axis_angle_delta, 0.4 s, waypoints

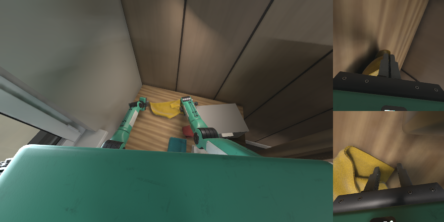R 663 -132 815, 9 -7 -99, -93 -37 -6, 39. L 732 214 865, 70 -22 -67, 67 -12 73, 2. Base. Head 3 58. Camera 124 5 1703, 53 3 -85, 5 -100 0

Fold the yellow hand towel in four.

right position: 0.4 0.2 -0.3; rotation: -0.41 0.91 -0.03 0.1; gripper: 2.8
left position: 0.1 0.0 0.0; rotation: -0.79 0.22 -0.57 0.3; gripper: 0.0
head: -0.2 0.0
